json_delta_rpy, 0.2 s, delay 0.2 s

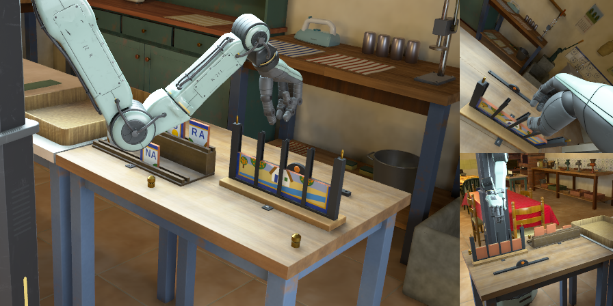R 547 -331 248, 5 -8 -100, 97 -22 6, 24, tips 19 35 149, 31 78 150, 8 78 150, -13 48 80. Base. Camera -867 -949 718, 83 44 -35, 49 -87 7

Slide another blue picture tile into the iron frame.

{"arm": {"position": {"x": 0.3, "y": 46.2, "z": -4.0}, "rotation": {"roll": 0.6, "pitch": 0.2, "yaw": -0.1}}}
